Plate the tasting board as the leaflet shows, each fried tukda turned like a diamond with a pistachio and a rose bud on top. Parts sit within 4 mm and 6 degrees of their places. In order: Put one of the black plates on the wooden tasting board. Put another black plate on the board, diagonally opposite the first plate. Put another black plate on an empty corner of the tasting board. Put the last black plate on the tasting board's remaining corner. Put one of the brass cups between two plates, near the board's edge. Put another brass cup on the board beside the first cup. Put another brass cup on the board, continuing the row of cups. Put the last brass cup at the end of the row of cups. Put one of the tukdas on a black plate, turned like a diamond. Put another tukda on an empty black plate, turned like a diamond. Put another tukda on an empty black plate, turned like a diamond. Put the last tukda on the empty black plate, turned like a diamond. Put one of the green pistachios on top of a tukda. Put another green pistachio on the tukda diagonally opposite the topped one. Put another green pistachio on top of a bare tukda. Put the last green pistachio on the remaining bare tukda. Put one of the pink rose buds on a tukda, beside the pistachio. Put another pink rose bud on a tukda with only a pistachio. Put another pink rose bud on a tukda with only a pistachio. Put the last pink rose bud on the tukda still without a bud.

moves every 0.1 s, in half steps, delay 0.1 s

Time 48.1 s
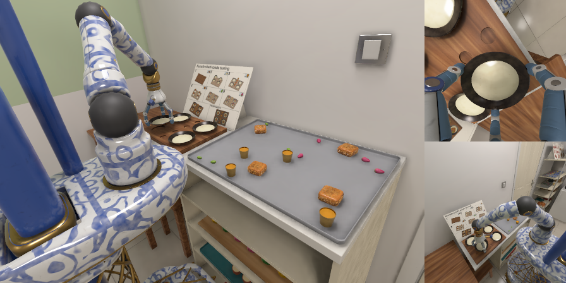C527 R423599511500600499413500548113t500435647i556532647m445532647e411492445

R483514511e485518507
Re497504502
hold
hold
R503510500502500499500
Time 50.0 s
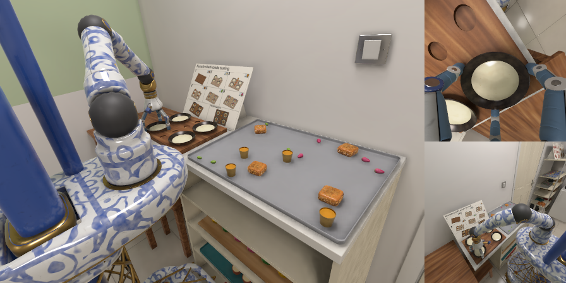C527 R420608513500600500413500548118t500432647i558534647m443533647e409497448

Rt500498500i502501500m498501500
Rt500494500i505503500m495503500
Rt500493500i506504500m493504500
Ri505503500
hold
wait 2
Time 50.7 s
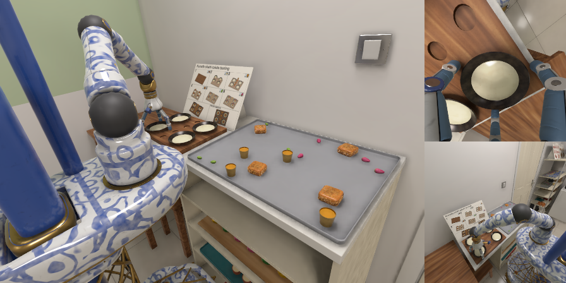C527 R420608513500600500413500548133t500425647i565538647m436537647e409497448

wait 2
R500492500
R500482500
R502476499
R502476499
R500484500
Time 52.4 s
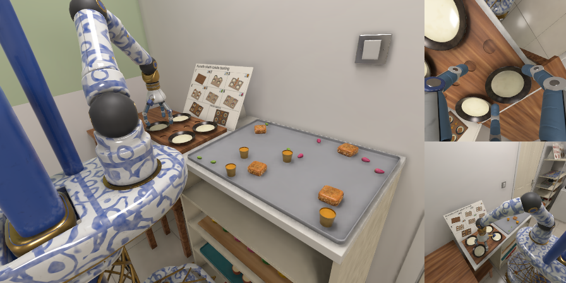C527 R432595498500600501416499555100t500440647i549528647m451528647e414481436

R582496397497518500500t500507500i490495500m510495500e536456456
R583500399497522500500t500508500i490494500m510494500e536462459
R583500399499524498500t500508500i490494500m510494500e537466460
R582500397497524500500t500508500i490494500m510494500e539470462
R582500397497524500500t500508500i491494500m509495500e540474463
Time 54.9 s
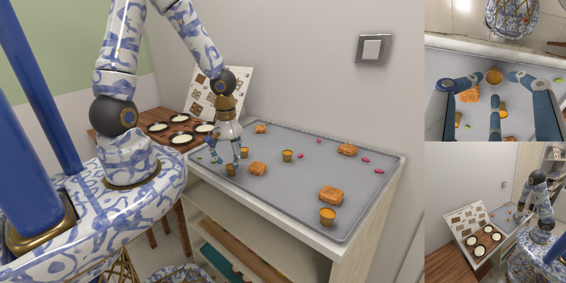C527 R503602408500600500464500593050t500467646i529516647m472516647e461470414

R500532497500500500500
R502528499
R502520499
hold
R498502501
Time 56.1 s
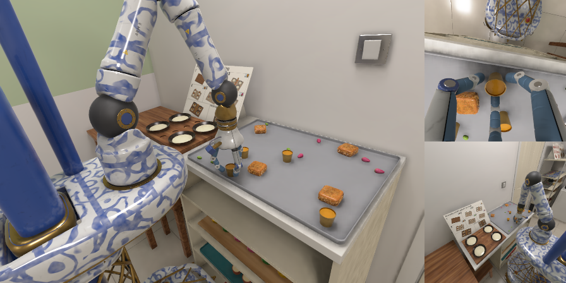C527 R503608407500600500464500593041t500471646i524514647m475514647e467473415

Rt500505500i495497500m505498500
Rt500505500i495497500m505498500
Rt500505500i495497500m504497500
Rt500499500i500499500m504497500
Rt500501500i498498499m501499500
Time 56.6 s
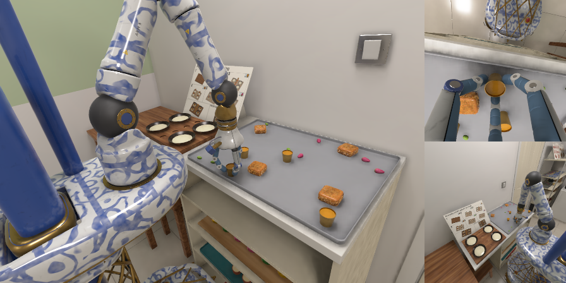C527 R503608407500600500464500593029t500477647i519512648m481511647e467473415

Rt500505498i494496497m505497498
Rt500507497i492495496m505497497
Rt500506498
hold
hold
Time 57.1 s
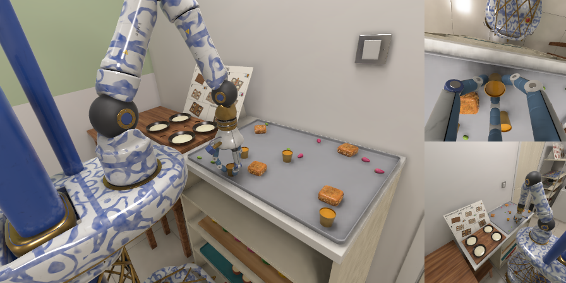C527 R503608407500600500464500593028t500477647i519511647m482510646e467473415

R500488500m505498498
R498476501e474490503
R490466510
R479458522
R458456546
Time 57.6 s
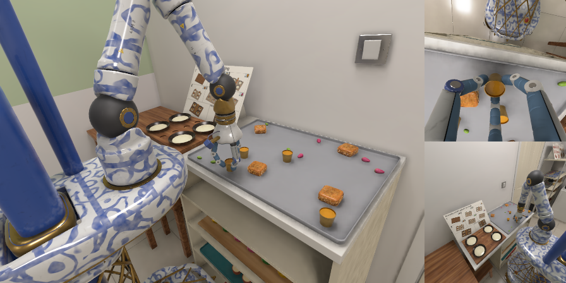C527 R501601410500600500464500593028t500477647i519511647m482510646e459469414

R436460571t500507497i493495497m507497497
R423472586i492494497m507496497
R417484591i491494496m508496496e432490501
R415494595e439498510
R413498597m507496497e446504515
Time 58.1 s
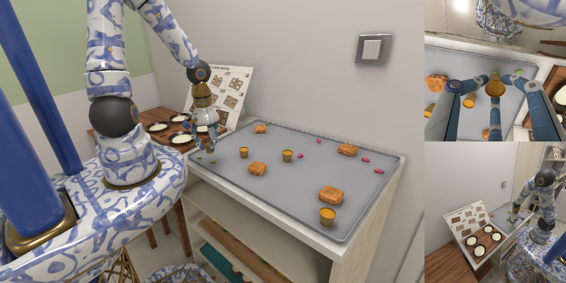C527 R482595431501600499464501593027t500478646i519511647m482510646e439465413

R412498595e448506518
R414498594e449510523
R415500595e450514524
R415500595502500503500e450518527
R415500595e450522530
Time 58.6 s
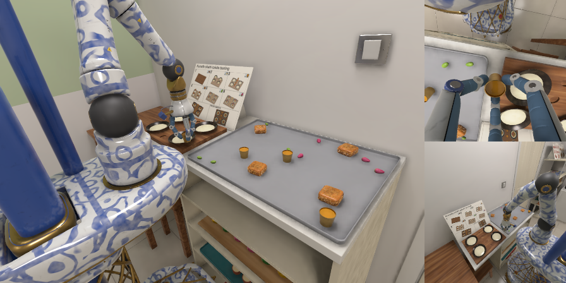C527 R460595456501600499464502593027t500478646i519511647m482510646e424468419

R414500594e451526531
R412504595e450530534
R416508594e451536538
R423514586e457540539
R433520573e466540537
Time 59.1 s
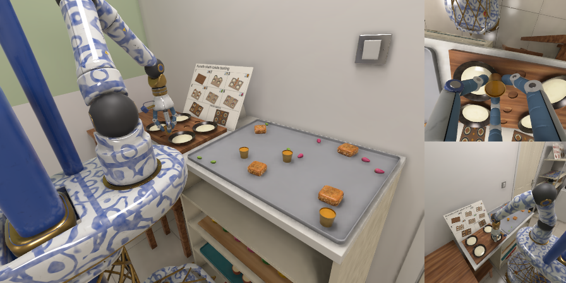C527 R438596480501600499464502593027t500478646i519511647m482510646e410477429

R454524552e476532531
R474524531
R488516514
R497506505
Rt500505498i494494497m504497498
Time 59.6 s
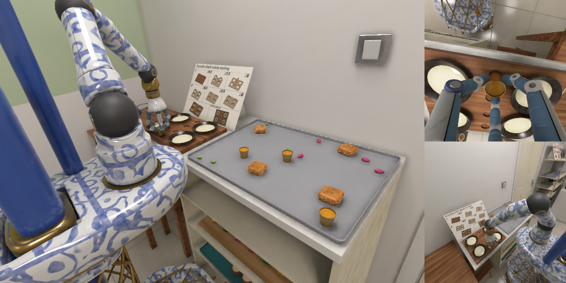C527 R431601488501600500464501593027t500478646i519511647m482510646e407482434

hold
R502502499
R503510500i494495497
R503518500500500503500
R503518500
R502516499
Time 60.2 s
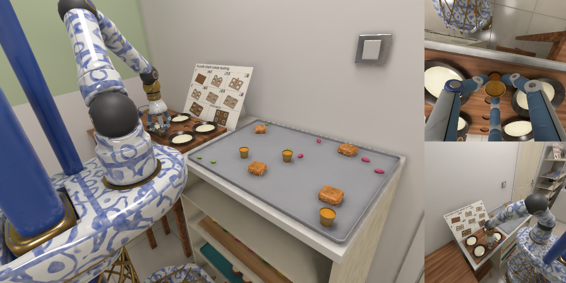C527 R431604488499600499464500593028t500477646i519511647m482510646e408484436

R499512498
R500508500
hold
hold
hold
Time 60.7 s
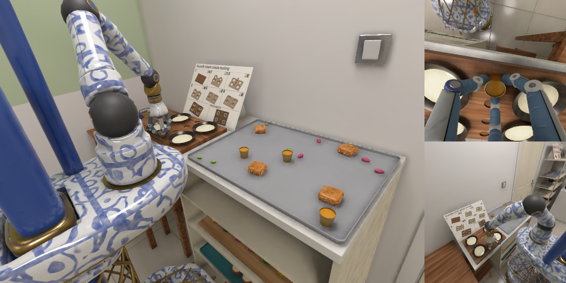C527 R431606488499600500464500593027t500477646i519511647m482510646e408485437

Rt500503499i497498499m502499499
Rt500499500i499500500m501500500
Ri501500500m499500500
Rt500498500i502500500m499501500
Rt500498500i502501500m498501500
Rt500497500i503501500m497501500
Rt500494500i506504500m493504500
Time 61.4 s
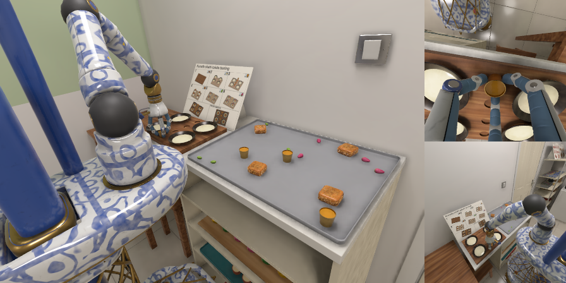C527 R431606488499600500464500593033t500474647i522512647m480512646e408485437

hold
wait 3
Ri500500499
hold
hold
R500486500t500498500i502501500m498501500
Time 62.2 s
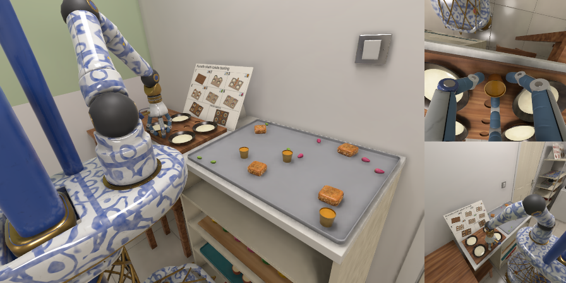C527 R431606488499600500464500593045t500469646i526515646m474515646e408485437

R503470498
R512456486
R528450470
R552458443e525460455
R576472419499500498500e537458453
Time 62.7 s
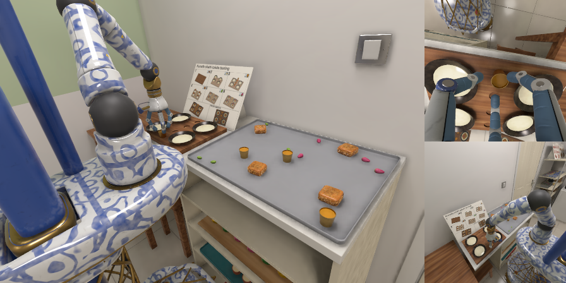C527 R435597484499600500464500593049t500467647i528516646m472516646e412477429

R588484405e548458457
R591492402e554464462
R591498402e554472465
R590498404e552476469
R593500401e552480472
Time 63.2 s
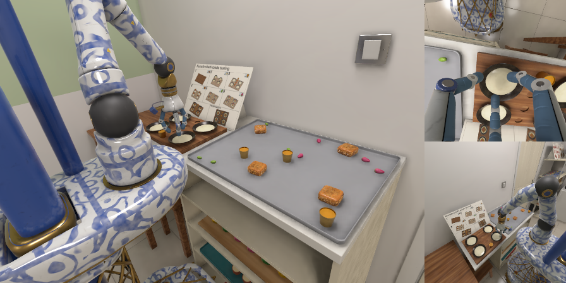C527 R458594459499600500464499593049t500467647i528516646m472516646e426468418

R591500402e551484475
R593500401e550488476
R593500401e549492482
R593502401498500497500e548498487
R591500402e549500492
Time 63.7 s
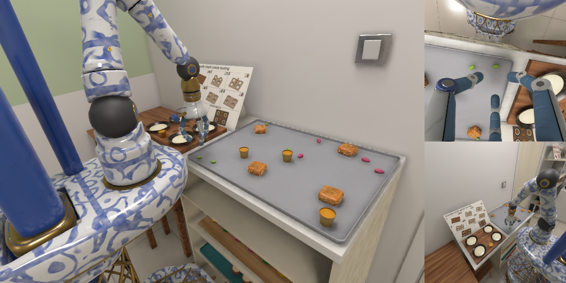C527 R481593433499600500464499593049t500467647i528516646m472516646e440465411

R591500402e553504499
R593500401e558508502
R594500400e564514503
R591500400498500497500e568518502
R593500401e571520500
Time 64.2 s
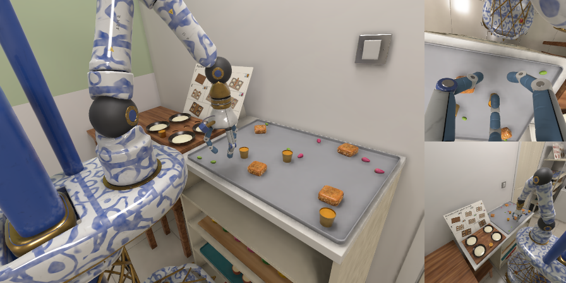C527 R505593408499600501464499593049t500467647i528516646m472516646e457467410

R591500402e577526495
R591500400e581530489
R590500401e580532482
R591500400e581536477
R590500401e579542471
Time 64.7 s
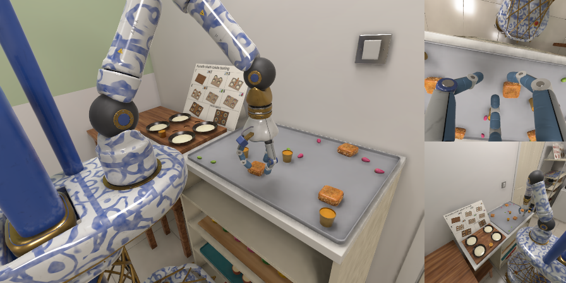C527 R529593382499600500464499593049t500467647i528516646m472516646e478475407

R590502401e578546464
R590506404e576550458
R581514413e570552457
R568522425e562552459
R549528446e545542467
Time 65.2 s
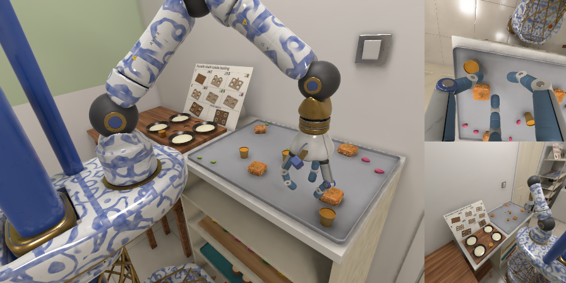C527 R551595358499600500464499593049t500467647i528516646m472516646e498489396

R529528469e528530478
R514518486e513516490
R505506496
hold
hold
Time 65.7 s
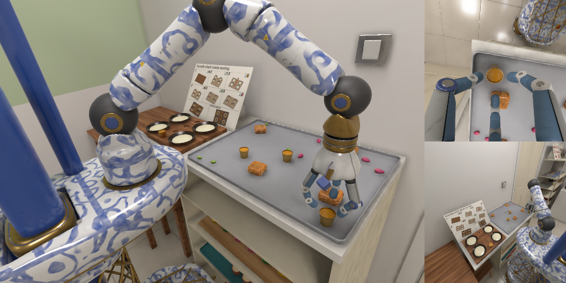C527 R557600352500600500464500593049t500467647i528516646m472516646e502493393

hold
hold
R496508495
R495518491
R497528492
R500534497
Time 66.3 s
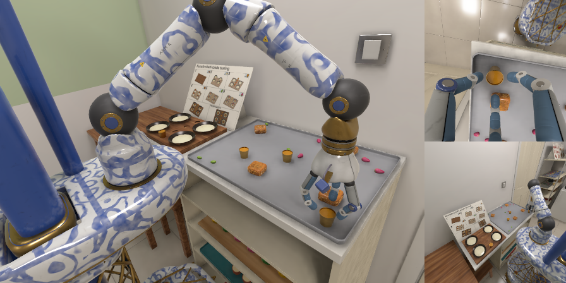C527 R556602350500600500464500593049t500467647i528516646m472516646e503495392

R499530498
R500520500
R500510500
R500504500
hold
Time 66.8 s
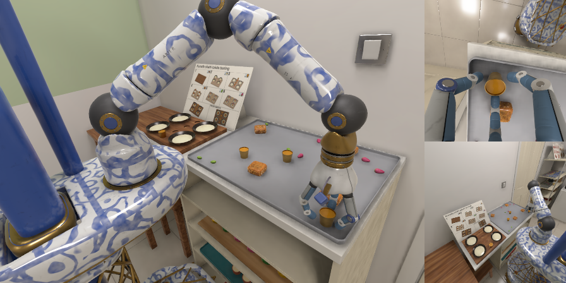C527 R556608350500600500464500593049t500467647i528516646m472516646e505497391

hold
Rt500503500i498499500m502499500
Rt500505500i496498500m504498500
hold
Rt500505500i496498500m504498500
Rt500505500i496498500m504498500
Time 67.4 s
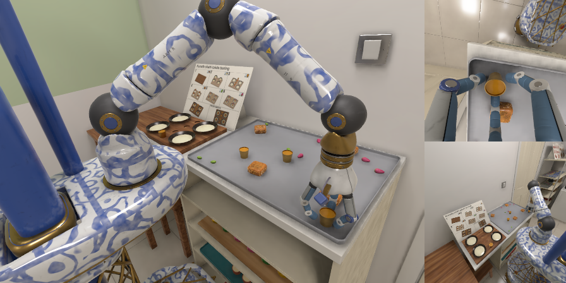C527 R556608350500600500464500593040t500473646i524514646m475514646e505497391

Rt500505500i496498500m504498500
Rt500505500i496498500m504498500
Rt500505500i496497500m504498500
Rt500500499i500499500m504498500
Rt500501500i499499500m500499500
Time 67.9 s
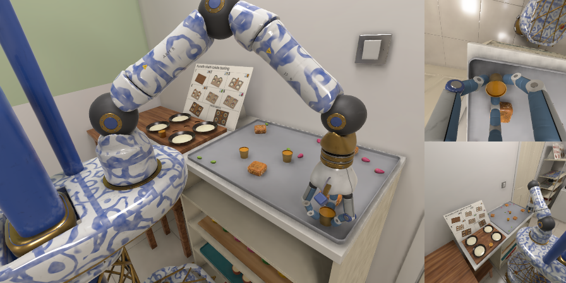C527 R556608350500600500464500593030t500478647i521512647m480512647e505497391

Rt500504498i495497498m504497498
Rt500507498i492496497m506496497
Rt500506498i493496497m505497498
hold
Rt500504499
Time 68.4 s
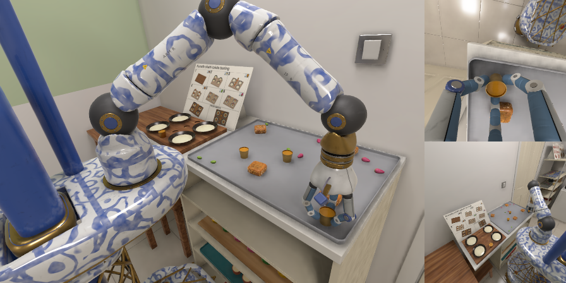C527 R556608350500600500464500593028t500479646i520512646m480511646e505497391

hold
Ri495497498
R500496500
R500488500
R497476502
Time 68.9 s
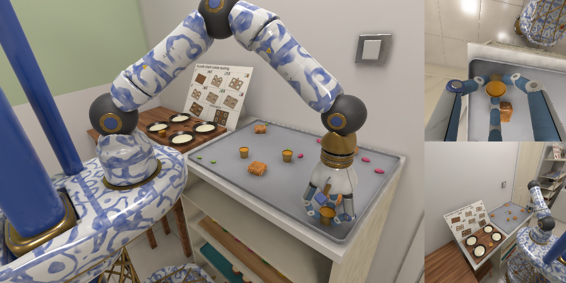C527 R556607350500600500464500593028t500479647i520512646m480511646e504496391

R490464513
R480454529e468464528
R458454556e452450543
R437460585e434440552
R426472600t500506497i494496497m506497497e425442554
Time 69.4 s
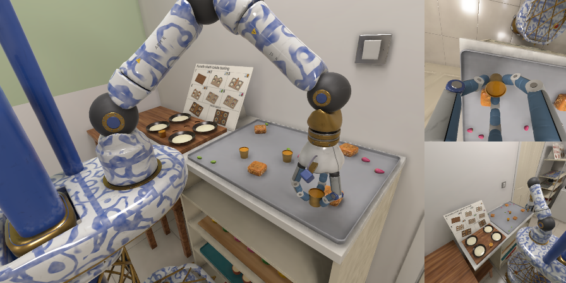C527 R548597361501600500464501593028t500479647i520512646m480511646e494485399

R421486606i493495497m507496497e423450551
R419494607501500502500i492495497m508496497e424458545
R418500609t500506498e425464541
R419500610m507496497e426468536
R420500609e427472530
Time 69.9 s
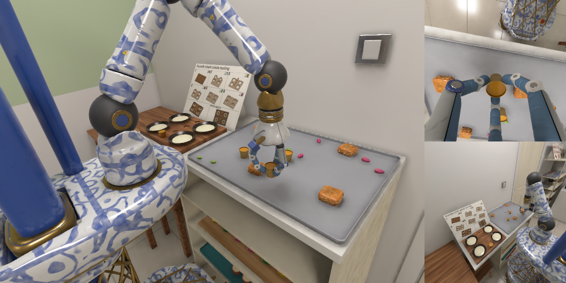C527 R527595390501600500464501593028t500479646i520512647m481511646e473474411

R421500606e429478526
R419500607e429482523
R419500607e431486519
R419500607e432488518
R419500607e438492518
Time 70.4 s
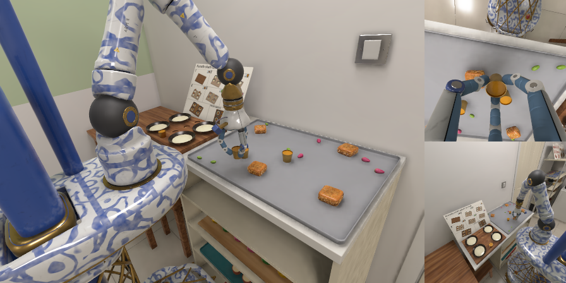C527 R505595417501600499464501593028t500479646i520512647m481511646e453469417

R419500607e441496519
R421500606e442502520
R419500607502500503500e443506522
R419500607e445510523
R419500607
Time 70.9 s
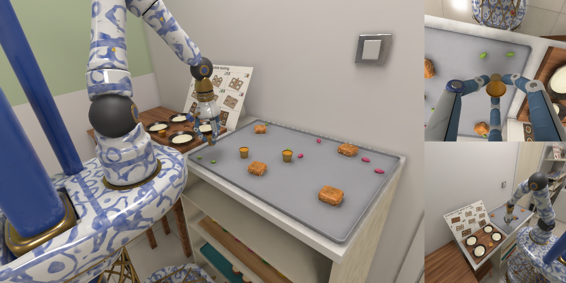C527 R484595445501600499464501593028t500479646i520512647m481511646e437470423

R420498609
R420498609
R419500607e446526535
R421500606e446532538
R420502609e450536537
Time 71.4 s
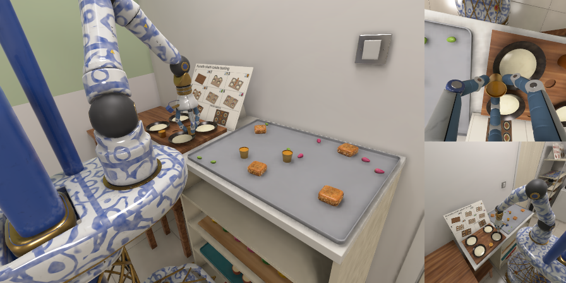C527 R463595473501600499464501593028t500479646i520512647m481511646e422476431

R422506608e457540539
R427514598e463544540
R437520585e470544539
R457524562e482538532
R474524538e490528523
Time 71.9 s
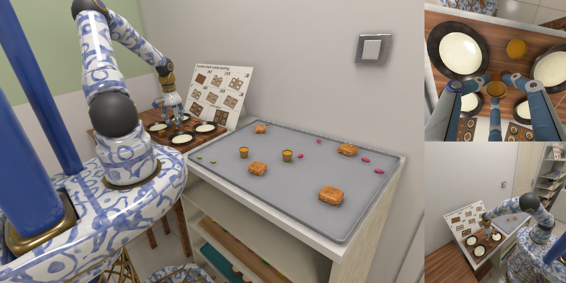C527 R446599497501600499464501593028t500479646i520512647m481511646e413487441

R489516519
Rt500505498i493496497m505496498
Rt500504498i494497497m504497498
hold
R500500500
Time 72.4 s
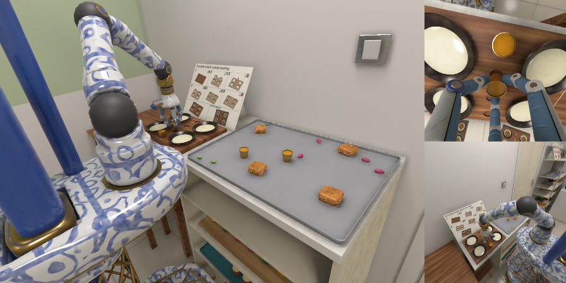C527 R444601499501600500464500593028t500479646i519512646m480511646e412489443

R499508498501500502500t500504499
R500516497
R500518497
R500514500
R500510500
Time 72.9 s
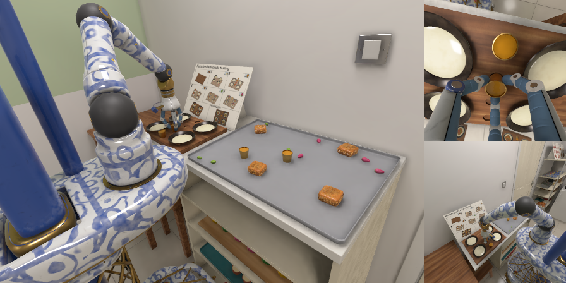C527 R444605499500600500464500593028t500479647i519512646m480511646e413490444

R500506500i495496498m505498498
R500504500
hold
hold
Rt500503499i496498499m504498499
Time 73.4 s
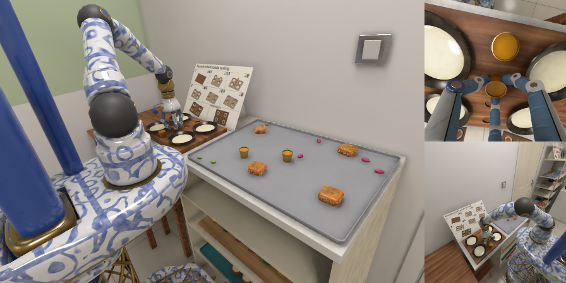C527 R444606499500600501464499593028t500479647i520511646m481511646e413491444

Rt500501500i499499500m501499500
Rt500499500i501500500m499500500
Rt500498500i501500500m499501500
Rt500498500i501501500m498501500
Rt500497500i502501500m498501500
Rt500493500i505503500m495503500
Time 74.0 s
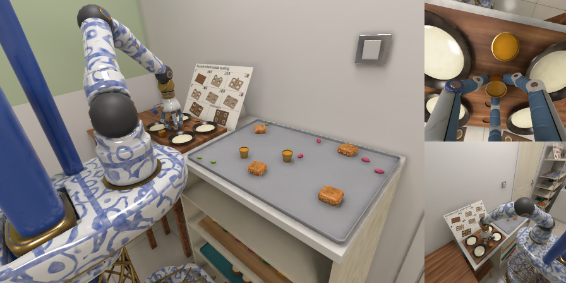C527 R444606499500600501464499593032t500477647i521512647m479512646e413491444

Rt500493500i505503500m495503500
hold
hold
hold
hold
R500486500t500498500i502501500m498501500
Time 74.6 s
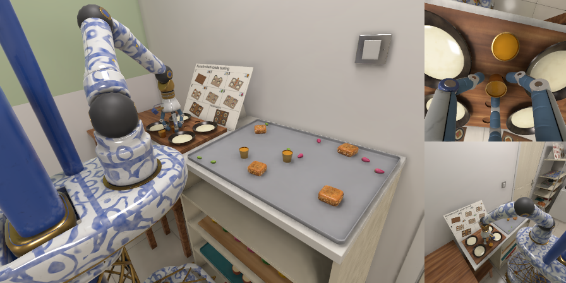C527 R444606499500600501464499593045t500469647i527515647m474515646e413491444

R503472498
R511458489
R525450477
R555456454e523464471
R582468433e536464471
